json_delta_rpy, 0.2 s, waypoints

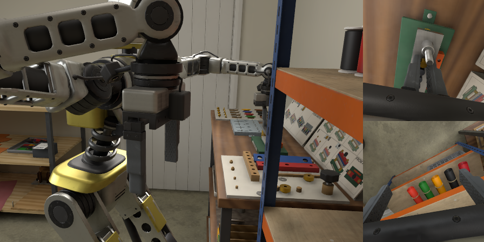R 291 -391 220, 0 0 -100, 0 100 0, 110. L 390 490 88, 2 1 -100, 96 26 2, 11. Base. Camera 464 -788 399, -31 92 -24, 94 33 2

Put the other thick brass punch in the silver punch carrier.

{"right": {"position": {"x": 0.3, "y": 1.0, "z": 0.5}}, "left": {"position": {"x": 0.2, "y": 0.0, "z": 3.7}, "rotation": {"roll": 0.0, "pitch": 0.1, "yaw": 0.0}, "grip": 0.22}, "base": {"forward": 0.2, "left": 0.1, "turn_left": 0.0}}
